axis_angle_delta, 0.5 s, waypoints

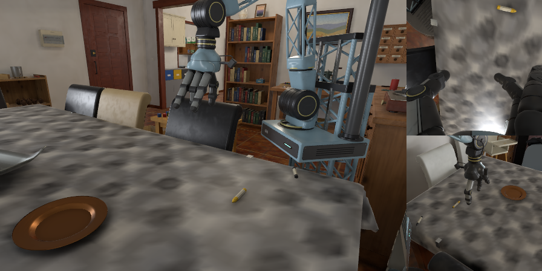R 536 182 247, 3 -3 -100, 61 79 0, 100, tips 0 -67 176, 30 122 160, 0 56 178, -30 122 160. Camera 687 977 393, -18 -93 -31, -98 18 1

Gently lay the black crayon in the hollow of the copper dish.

position: -9.3 2.8 -3.2; rotation: -0.05 -0.05 -1.00 21.7; gripper: 6.4; thumb: 0.0 1.6 0.0; index: 0.0 0.3 -0.3; middle: 0.0 -2.2 0.0; ring: 0.0 0.3 -0.3
